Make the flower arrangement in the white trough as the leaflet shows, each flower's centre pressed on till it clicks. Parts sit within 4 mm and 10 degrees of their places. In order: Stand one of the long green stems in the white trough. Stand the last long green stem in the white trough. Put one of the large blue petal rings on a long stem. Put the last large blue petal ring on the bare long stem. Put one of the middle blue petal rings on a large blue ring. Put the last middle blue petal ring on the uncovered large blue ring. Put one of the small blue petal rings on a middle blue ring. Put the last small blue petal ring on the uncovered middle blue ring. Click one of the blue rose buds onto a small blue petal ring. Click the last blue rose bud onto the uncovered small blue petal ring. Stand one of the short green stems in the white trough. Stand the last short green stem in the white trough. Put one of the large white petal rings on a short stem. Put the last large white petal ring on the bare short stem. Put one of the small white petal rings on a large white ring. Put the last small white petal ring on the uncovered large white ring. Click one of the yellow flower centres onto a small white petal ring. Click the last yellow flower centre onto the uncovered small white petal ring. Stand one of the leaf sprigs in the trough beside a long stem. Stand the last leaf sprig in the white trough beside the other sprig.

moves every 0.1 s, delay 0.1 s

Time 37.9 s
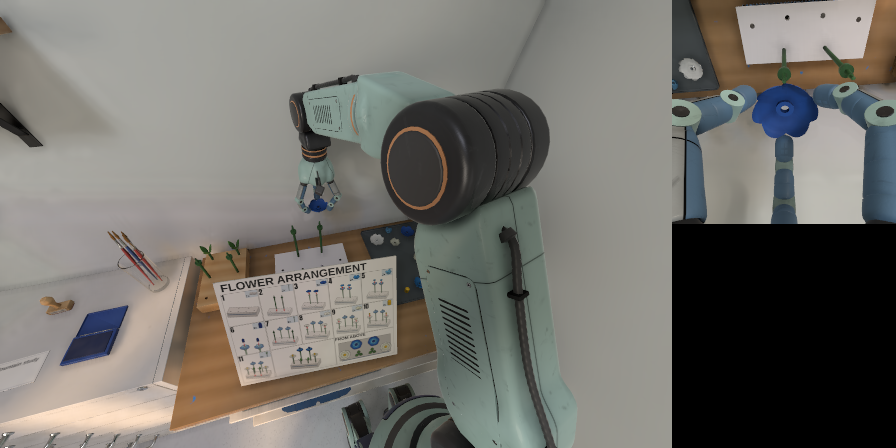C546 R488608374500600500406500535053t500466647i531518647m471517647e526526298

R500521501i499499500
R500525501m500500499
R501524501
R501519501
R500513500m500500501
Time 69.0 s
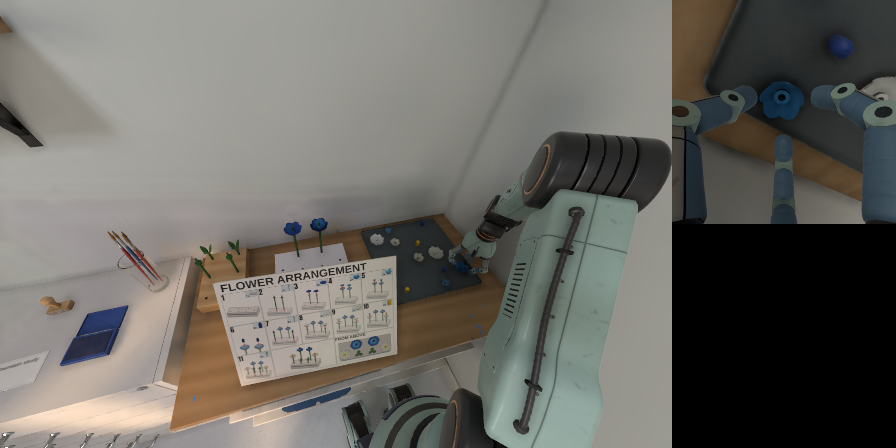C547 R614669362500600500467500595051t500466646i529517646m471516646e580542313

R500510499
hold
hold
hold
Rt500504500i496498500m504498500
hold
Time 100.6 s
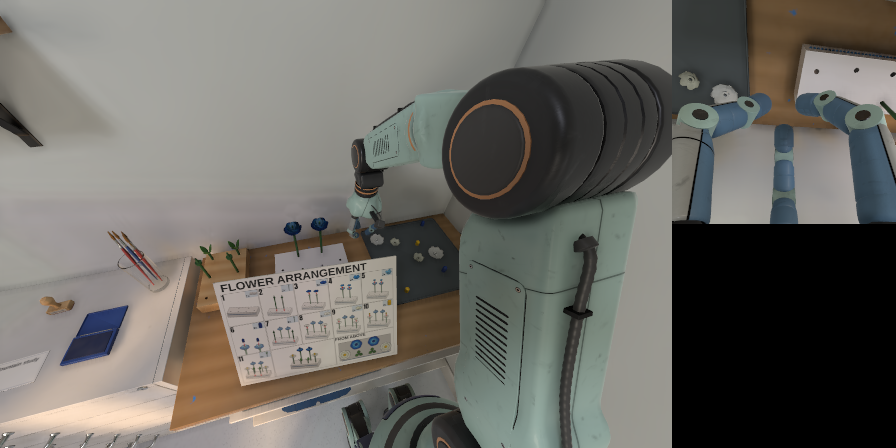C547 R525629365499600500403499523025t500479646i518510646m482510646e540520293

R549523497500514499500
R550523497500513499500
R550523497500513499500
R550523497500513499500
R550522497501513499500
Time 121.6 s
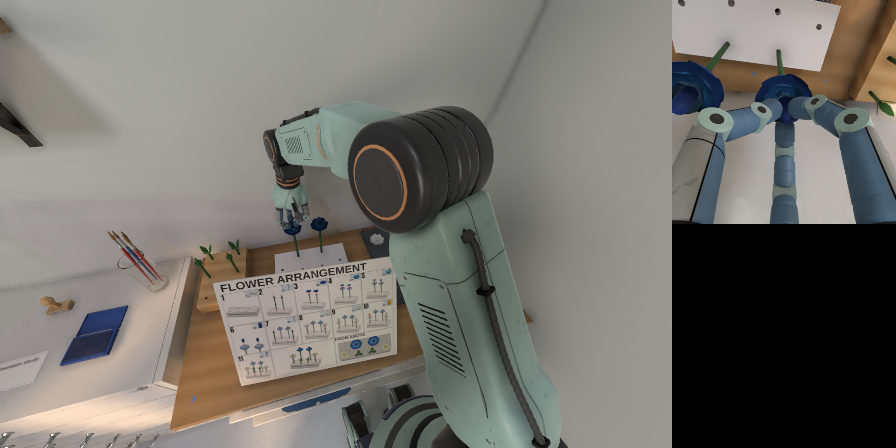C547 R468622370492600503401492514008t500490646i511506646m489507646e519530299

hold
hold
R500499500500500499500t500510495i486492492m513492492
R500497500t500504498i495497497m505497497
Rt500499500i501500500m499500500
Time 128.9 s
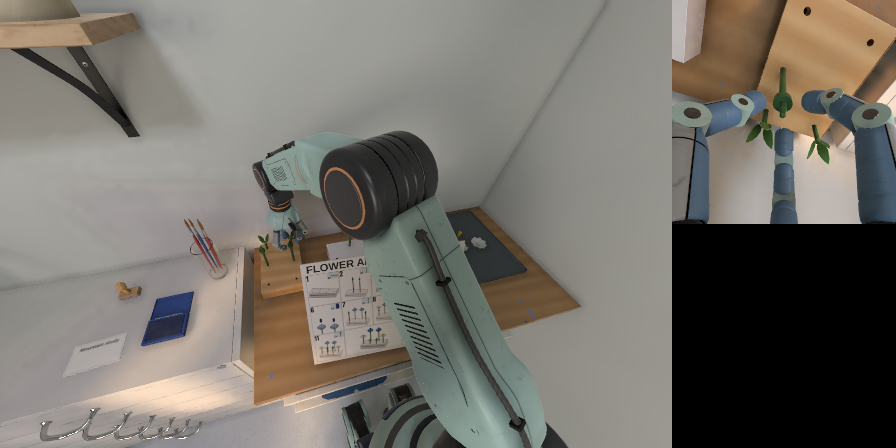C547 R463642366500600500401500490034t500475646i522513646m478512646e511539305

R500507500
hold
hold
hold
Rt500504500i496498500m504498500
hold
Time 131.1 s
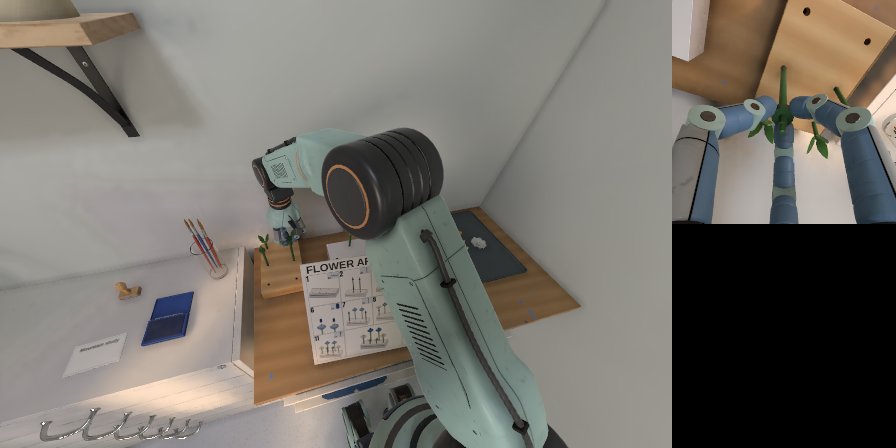C547 R464632366500600500401500490013t500484646i512507646m487507646e514534301

R531481499499504500500
R543491499500505500500
R551497499500506500500
R553499499500507500500
R552498499500507499500
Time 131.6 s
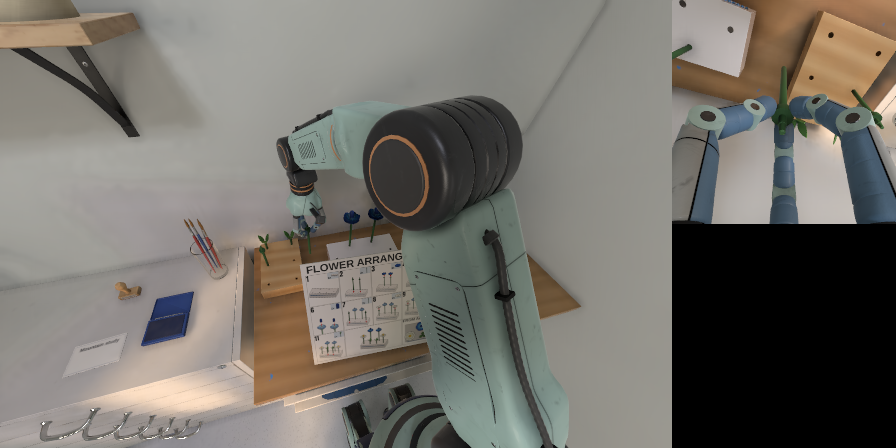C546 R485625365499600500400499499013t500484646i512507646m487507646e526525296

R551498498500506499500
R551499498500506499500
R552499499499507499500
R552498499499507499500
R551498499500506499500
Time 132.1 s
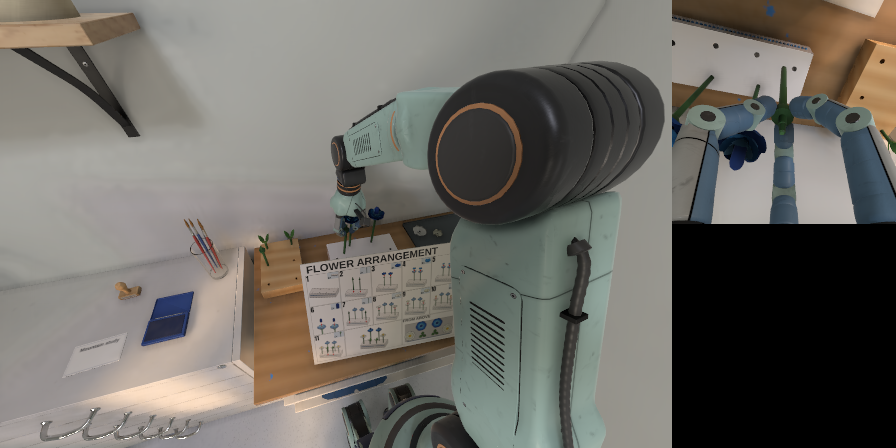C546 R514624364499600500401499512013t500484646i512507646m488507646e537519290

R551499499500506499500
R551498499500507499500
R550500503500508499500
R547503511500509499500
R538508521500509499500
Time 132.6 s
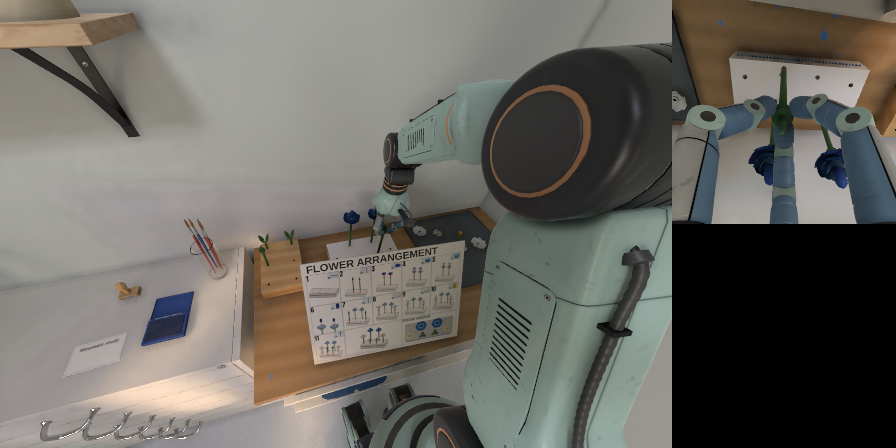C546 R542623365499600500403499525013t500484646i512507646m488507646e545518290

R522512531500507500500
R508512532500505500500
R500509523500504499500
R498505513
R499502505
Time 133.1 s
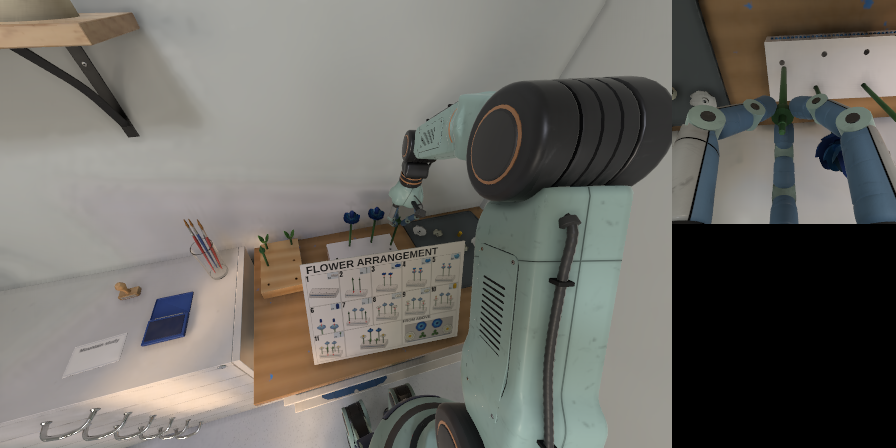C547 R550629378500600499407500536013t500484646i512507646m488507646e547525301

hold
hold
R501504496
R502508492500500499500t500509496i490493494m510493495
R502508494
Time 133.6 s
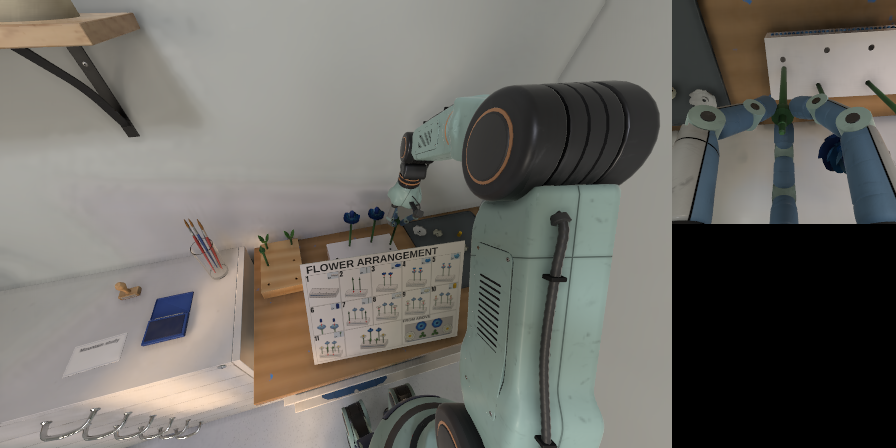C547 R550631377500600499407501536013t500484646i512507646m488507646e547525301

R500507498
R500508500
R500509500
R500513500
R500516500
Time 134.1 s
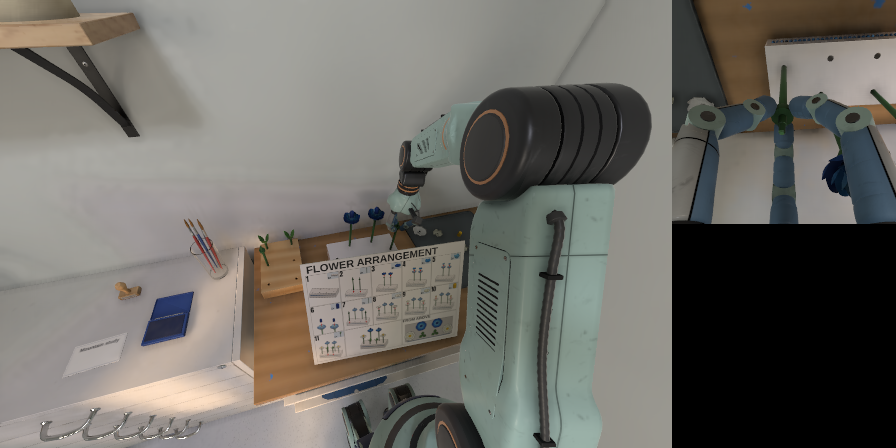C546 R550636377501600499407501536013t500484646i512507646m488507646e547526303

R500516500
R500515500
R500512500
R500508500
R500504500
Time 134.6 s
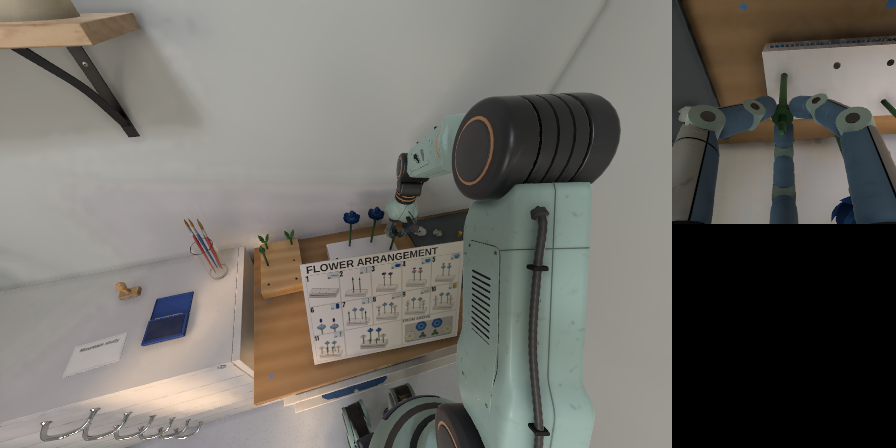C546 R550643377501600500407501536013t500484646i512506646m488507646e547529306

hold
hold
R500500500
hold
hold
hold
R500500500
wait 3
Rt500506497i494495496m507495496
R500501500t500502499i498499499m502499499
R500502500t500499500i501501500m499501500
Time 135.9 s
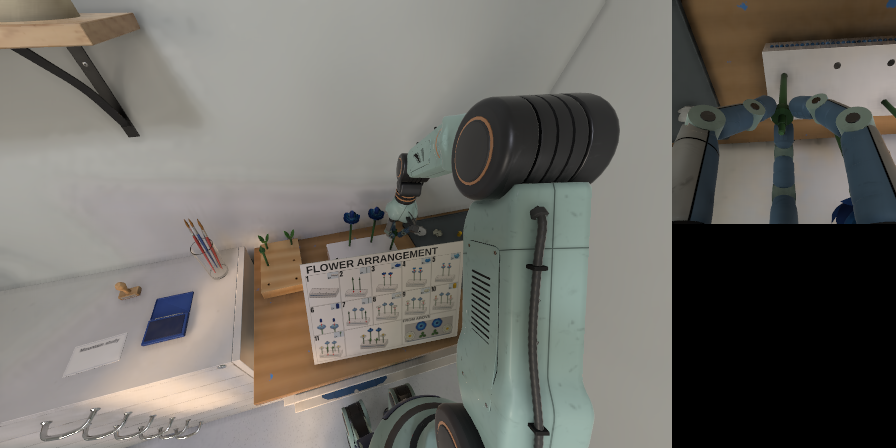C546 R551643377501600500407501536014t500484646i513506646m487507646e547529306

Rt500498500i501501500m498501500
hold
hold
hold
R500493500t500494500i507504500m493504500
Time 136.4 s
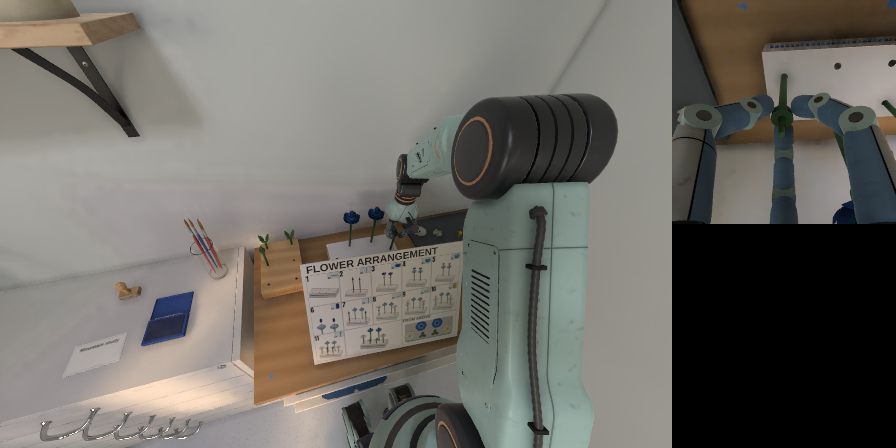C547 R551643377501600500407501536018t500482646i514508646m485508646e547529306

R500483500
R500470499i506504500
R498460498
R493454496i502501500
R485455492
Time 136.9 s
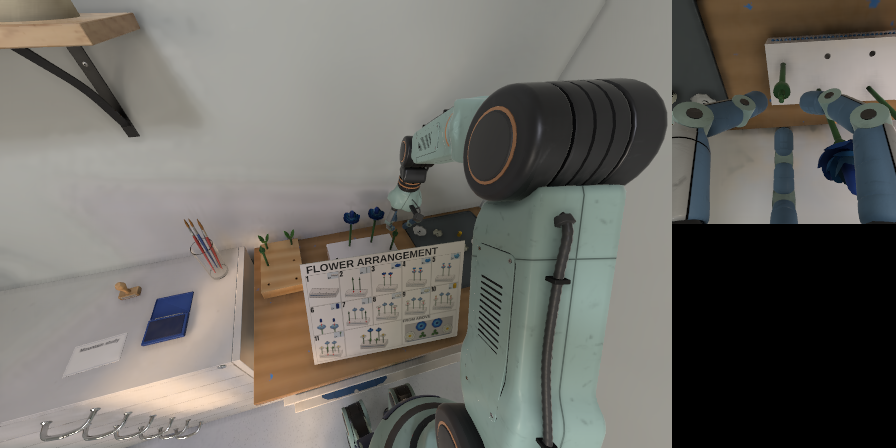C547 R549626376501600500407501536032t500476646i521512646m479512646e547523298

R474464487500497500500t500499500
R465475482500493500500
R459488479500492500500
R458500478499492500500
R460507480499492501500
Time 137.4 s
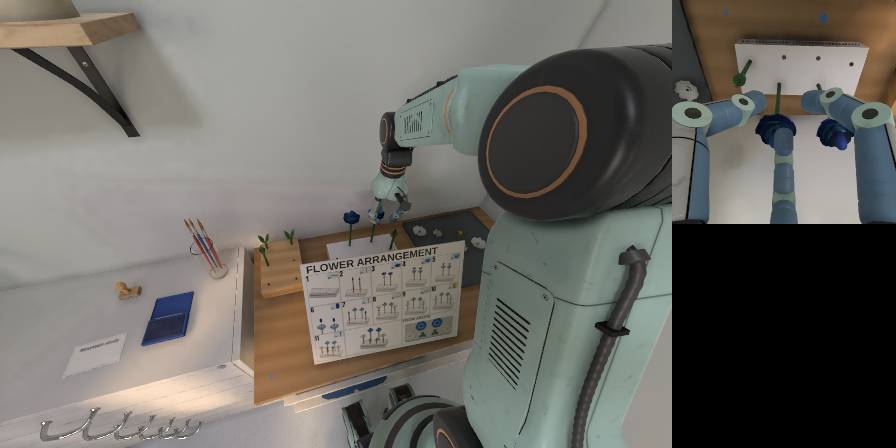C546 R530615366502600500403501525034t500475646i522512646m479512646e542517287

R460509482499492501500
R457510482499493501500
R453511483500493501500
R451511486500492501500
R451511489500492501500
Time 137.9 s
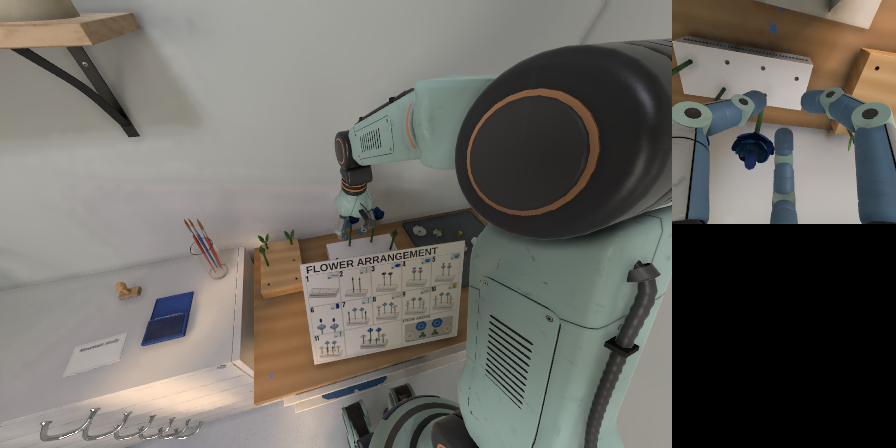C546 R506620357501600500401501511034t500475646i522512646m479512646e535517286

R450511494500492501500
R450510497500492501500
R450510500500492501500
R449510502500492501500
R449510504500493501500
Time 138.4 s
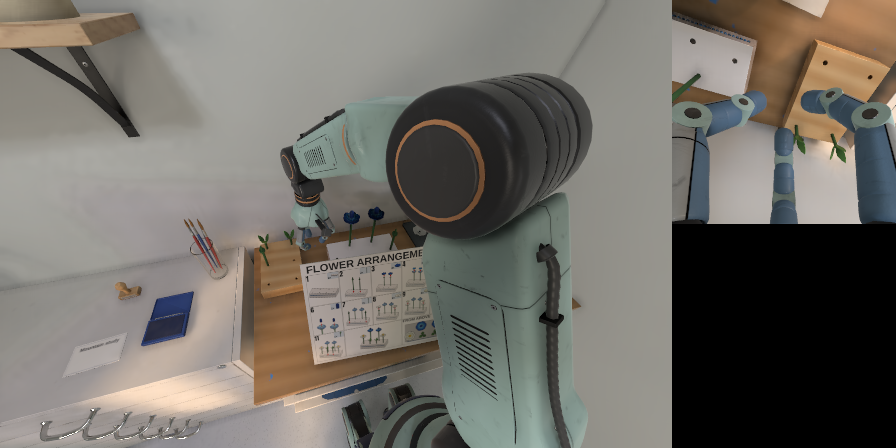C546 R478626356501600500400501495034t500475646i522512646m479512646e523524292

R451510506500493501500
R450510507500492501500
R450509506500492501500
R453509506500493501500
R459508505500494501500
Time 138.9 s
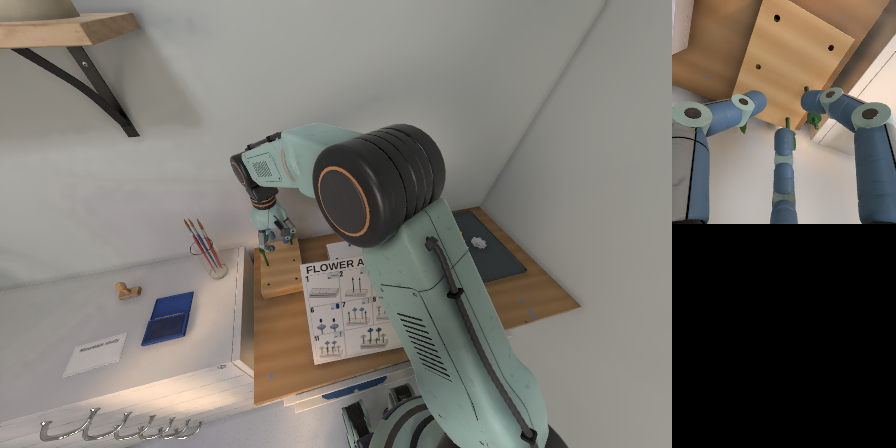C547 R451631359501600500402501482034t500475646i522512646m479512646e507537300

R470506504501495501500
R481504502501497501500
R491502501
hold
hold
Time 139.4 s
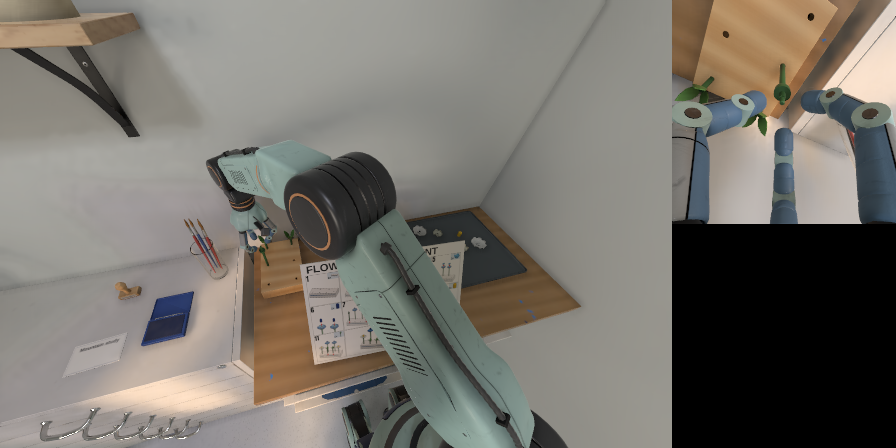C547 R441633360500600500403500477034t500475646i522512646m479512646e501544302

hold
R500505501
R500512501
R500519502
R500523502
R500520501
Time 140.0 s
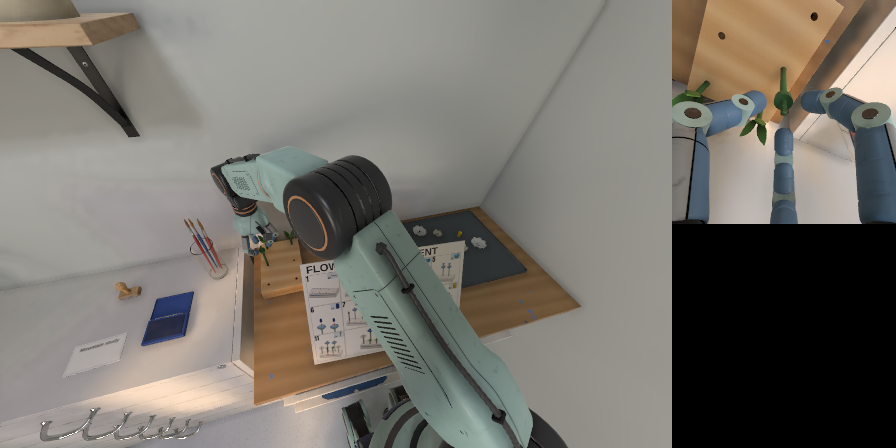C547 R441641361500600500403500477034t500475646i522512646m479512646e500546303

R500513500
R500506500
hold
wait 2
Rt500504500i496498500m504498500
hold
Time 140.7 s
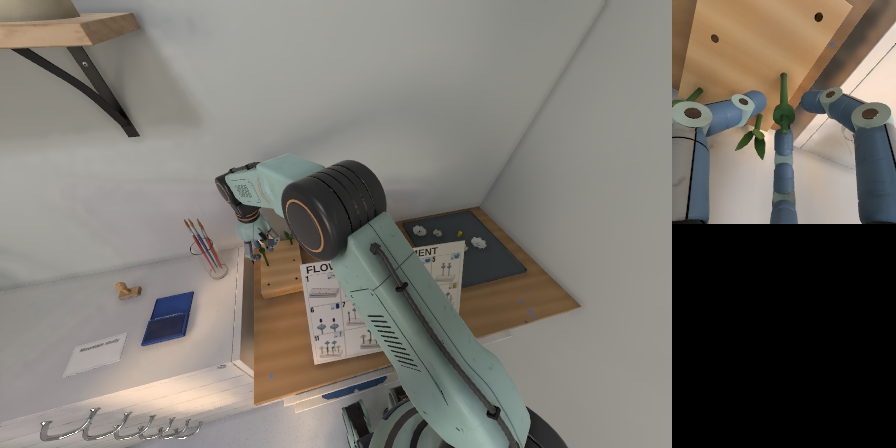C547 R441644361500600500403500477033t500475646i522512646m479512646e499548304

Rt500504500m504498500
Rt500504500i496498500m504498500
Rt500504500m504498500
Rt500504500i496498500m504498500
Rt500504500i496498500m504498500
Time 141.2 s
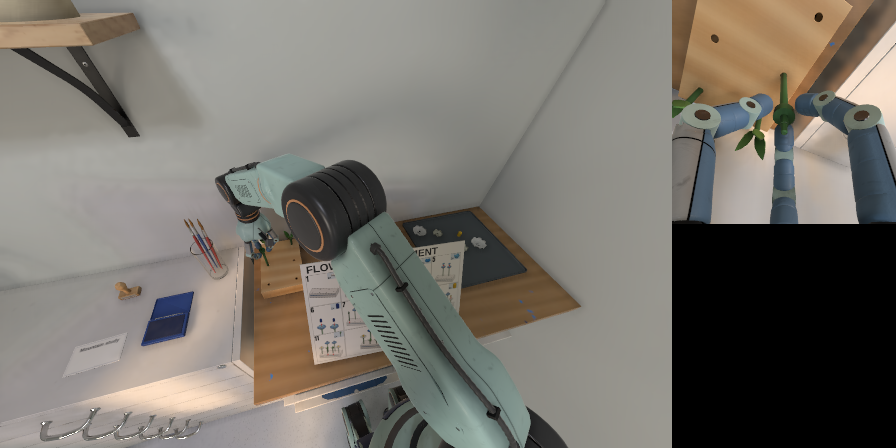C547 R441644361500600500403500477020t500482646i516509646m485509647e499548304

Rt500504500i496498500m504497500
Rt500499500i499500500m501499500
Rt500503498i495497497m505497497
Rt500507496i491494494m510494494
Rt500510496i488493494m512493493
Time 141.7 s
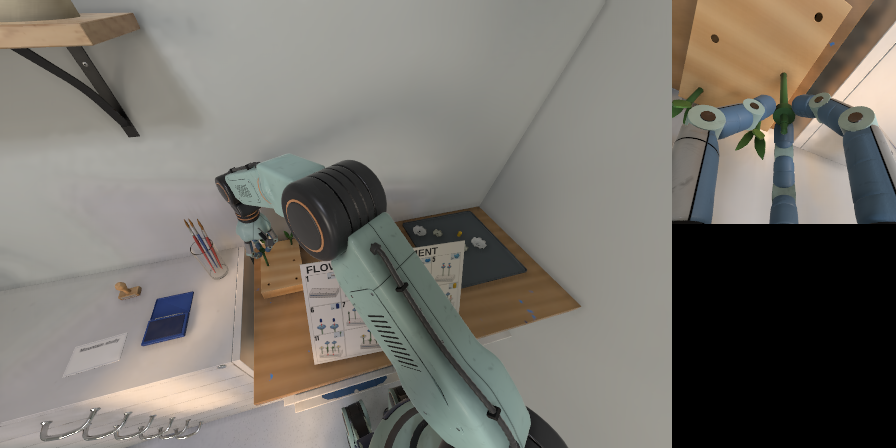C547 R441644361500600500403500477015t500484646i513508646m487507647e499548304

R500496500t500509496i489494494m511494494
R500489500
R500479500
R500467500
R505464500
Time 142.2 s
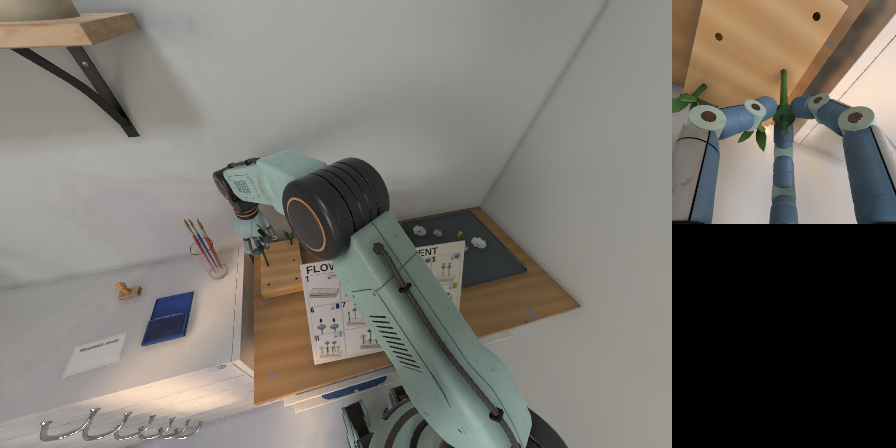C547 R441638361500600500403500477013t500485646i513508646m488507646e501544302

R514469501499502500500
R526481503499504500500
R538493504500506500500
R546500505500507499500
R550502505500508499500
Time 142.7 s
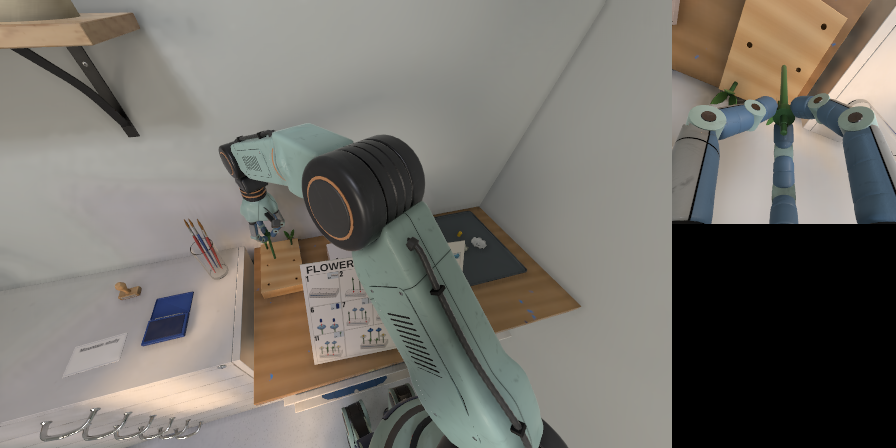C547 R455627362499600500401499484013t500485646i513508646m488507646e511534300

R549503505500508500500
R549503506500508500500
R550503506500508499500
R549502505499507499500
R546502505500507499500
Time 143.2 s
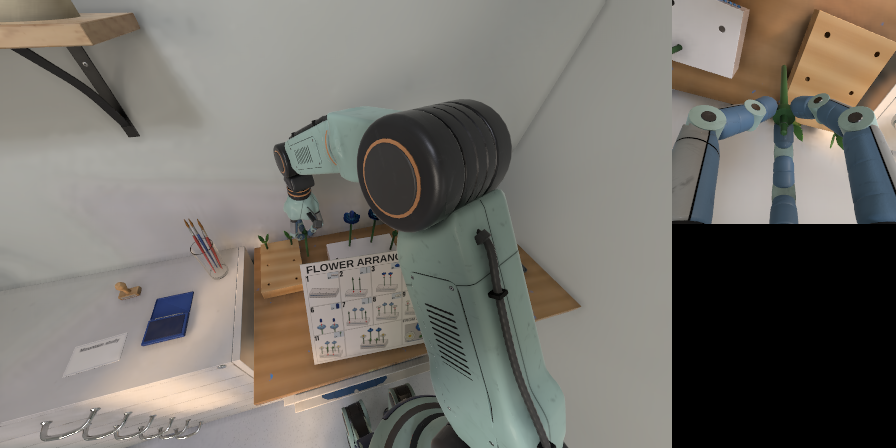C547 R482628365499600500400499499013t500485646i513508646m488507646e524526297

R543502505500507499500
R535502504500506499500
R523501503
R514501501500502500500
Ri490493494m512495494
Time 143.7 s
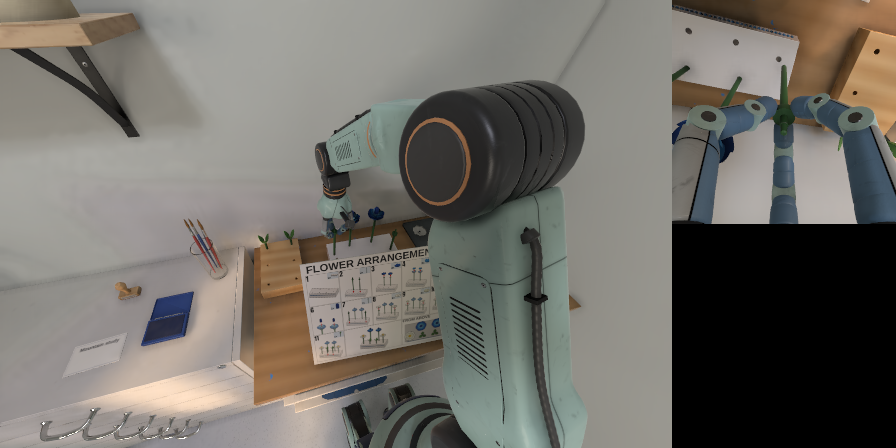C547 R501629367500600500400500508013t500485646i513508646m488507646e531524296

hold
R499500500500500499500
hold
hold
R501504499
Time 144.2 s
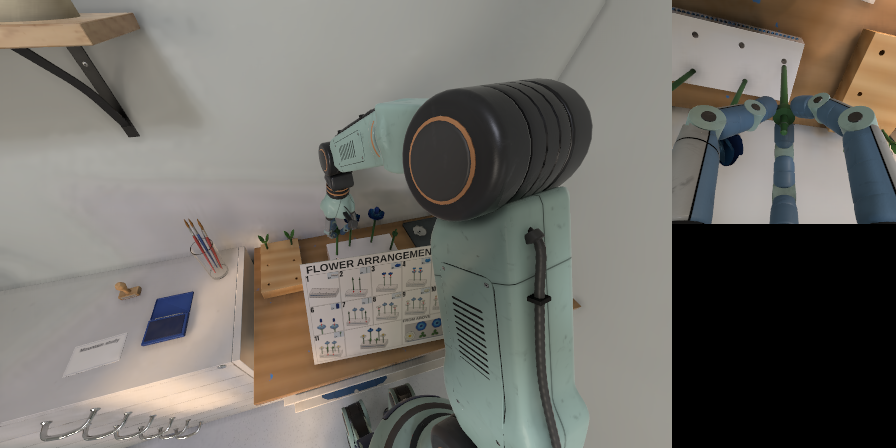C547 R502629367500600500400500509013t500485646i513507646m488507646e531524296

R502508498501500501500
R502509499
R501507500500500500500
R500508500
R499509500
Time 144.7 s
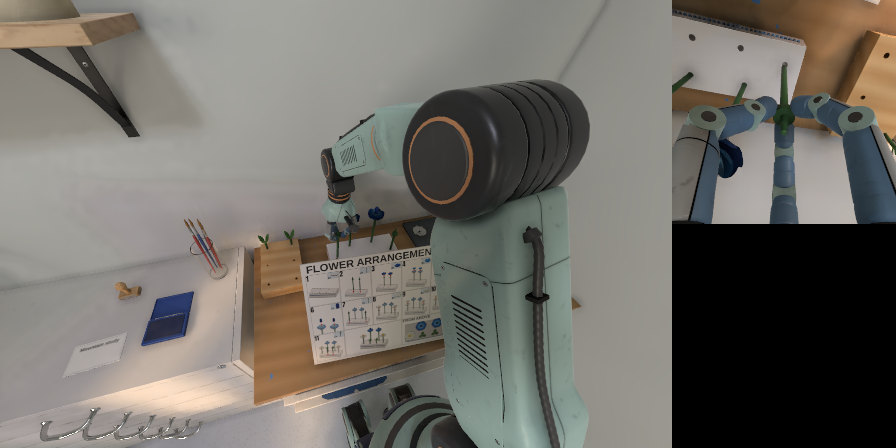C546 R502633367500600501400499509013t500485646i513507646m488507646e531524297

R500512499
R500515500
R500516501
R500515500
R500512500
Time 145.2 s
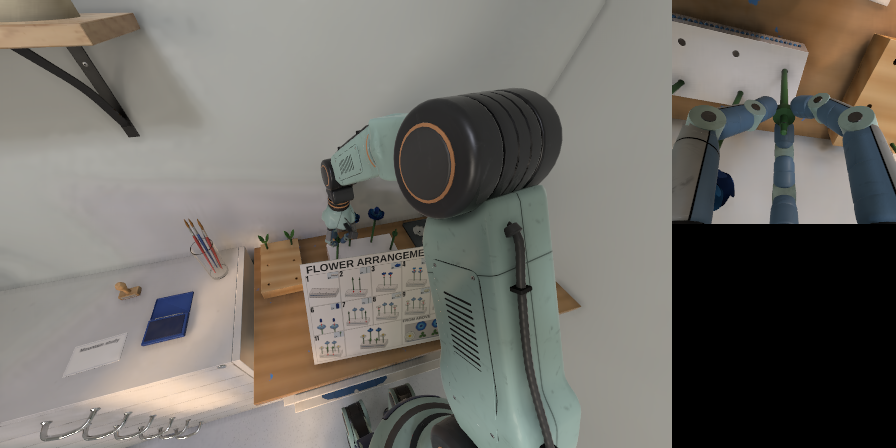C547 R502640366500600500400500509013t500485646i513507646m488507646e529527300

R500508500
R500504500
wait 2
Rt500504498i495497497m505497497
Rt500499500i499500500m501500500
Rt500498500i501501500m498501500
Rm499501500
hold
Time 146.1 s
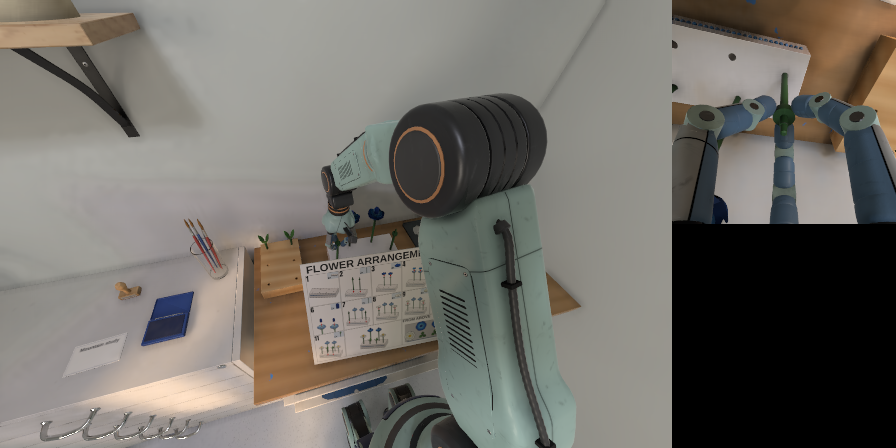C546 R502643366499600501400499509017t500483646i515508646m487508646e529528301

hold
hold
R500491500t500488500i511506500m488506500
R500482500t500477501i520512501m479512501
R500470499
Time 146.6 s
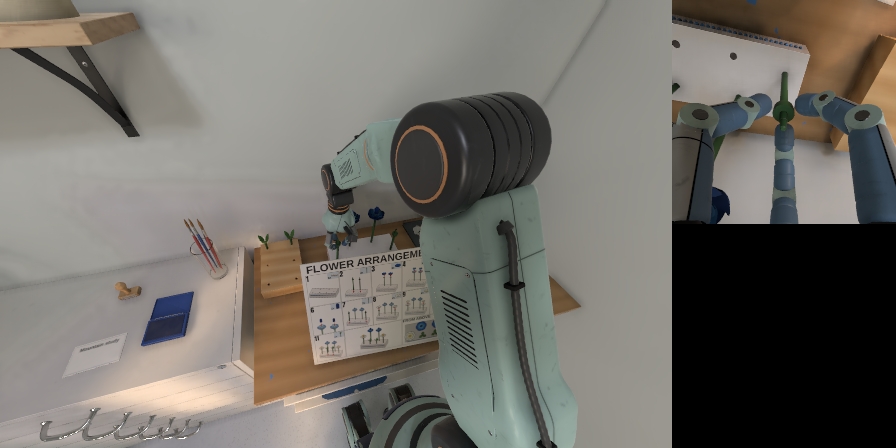C547 R502639366500600501400499509039t500471646i524513646m477514647e530526299

R501459499m488507500
R502451500
R504449502
R511452506
R520457510
